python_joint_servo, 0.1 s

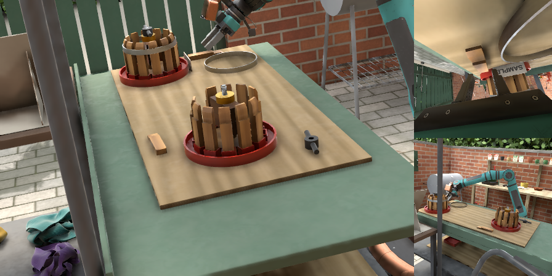R joints 48 19 92 58 58 -93, 738 -515 53, 75 24 -62, -30 95 0, 40. Base. Camera 521 1639 711, 11 -90 -42, -99 -6 -12
arm.servo_j([0.840, 0.324, 1.613, 1.006, 1.019, -1.627])
arm.gripper.move(0.040)
base.move(0.000, 0.000, 0.000)

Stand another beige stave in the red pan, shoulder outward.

arm.servo_j([0.841, 0.331, 1.632, 1.020, 1.006, -1.654])
